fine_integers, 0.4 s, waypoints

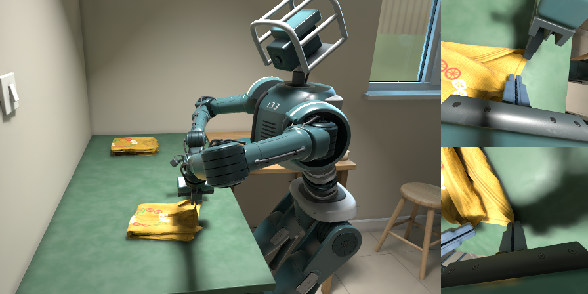R 321 -78 21, -2 40 -92, -8 -92 -39, 3. L 344 0 54, -2 -53 -85, -100 -3 5, 2. Base. Camera 436 1079 616, -15 -93 -33, -99 15 3
32082,-7824,2143,-27310,1038,567,254,34396,18,5413,19294,-18471,5084,195,0,0,0

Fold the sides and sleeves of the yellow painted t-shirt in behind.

32067,-7821,2200,-27307,1040,566,324,34102,44,4589,19473,-18579,5186,293,-17,9,-1
